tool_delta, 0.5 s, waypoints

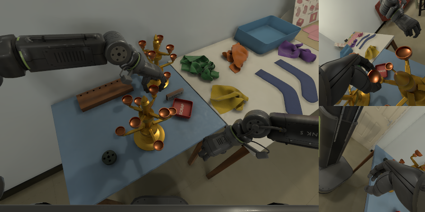R 181 545 166, 0 100 0, -97 0 -26, 20, tips 13 23 105, 20 56 105, 5 56 106, -8 34 55, -18 33 50. L -19 408 367, 0 100 0, -96 -1 -29, 32, tips 14 -15 104, 20 -59 105, 6 -60 105, -8 -36 47, -18 -35 43. Base. Head 0 54. Camera 674, 0 81 58, 100 0 0

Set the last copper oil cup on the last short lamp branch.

R500501500500500500501t499499500i500500500m500500500r500500500l500500500 L500500511500500500486t501487498i499507498m500506498r500500500l501501501 B499500500 E501500
